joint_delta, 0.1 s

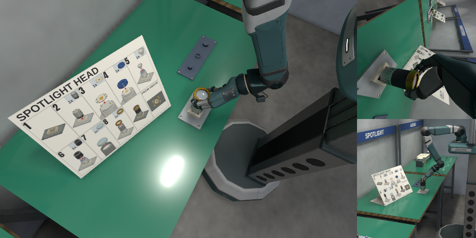R joints -28 83 129 -86 -57, 386 149 130, 64 -23 -73, 34 94 0, 54, tips 15 12 124, 24 81 125, 6 81 125. Torso joints 908. Camera 345 534 757, 11 -39 -92, -89 -45 8

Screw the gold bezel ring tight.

R506471508553548485t501510499i500493500m500494499
